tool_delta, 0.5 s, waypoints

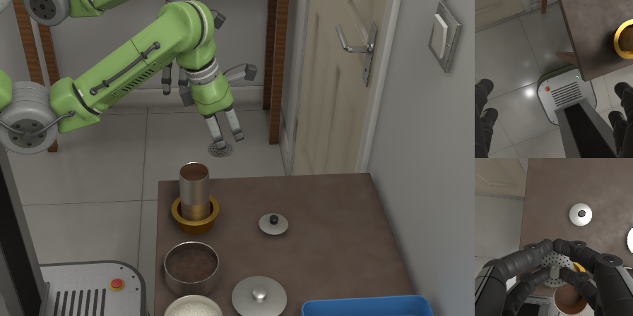R -5 713 923, 29 95 7, 21 1 -98, 0, tips 18 -7 146, 18 6 146, -18 13 147, -18 -12 147. L -94 694 1114, 6 99 -12, -29 -10 -95, 126, tips 18 74 147, 18 -74 147, -18 -74 147, -18 74 147. Base. Camera 907, 1 64 77, 100 -2 0

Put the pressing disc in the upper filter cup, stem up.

R444527487499499502500t500501500i500497499m500494498r500506498 L500500500500500500500 B500500500
